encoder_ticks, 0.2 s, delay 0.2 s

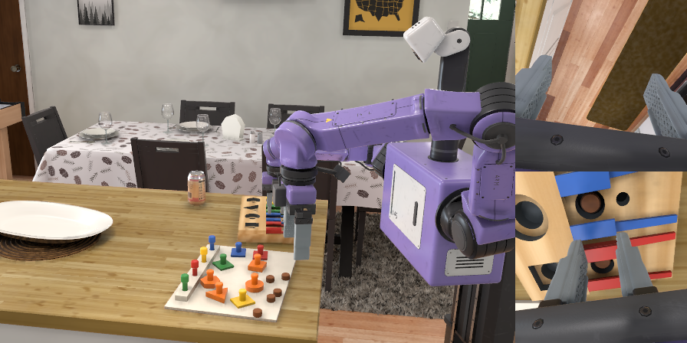R joints 122 110 60 113 -61 -117 -38, 350 -528 84, 0 -1 -100, -99 13 0, 32. L joints 170 28 22 108 -4 -89 55, 441 225 304, 0 0 -100, 0 100 0, 94. Torso joints 827. Base. Camera 659 1235 757, -13 -95 -29, -99 13 2
3441,3299,2731,3330,1356,721,1612,32,3977,2361,2303,3274,2000,1032,2673,94,827,0,0,2048

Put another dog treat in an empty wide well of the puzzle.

3409,3193,2700,3502,1358,796,1824,32,3977,2361,2303,3273,2000,1033,2673,94,826,0,0,2048
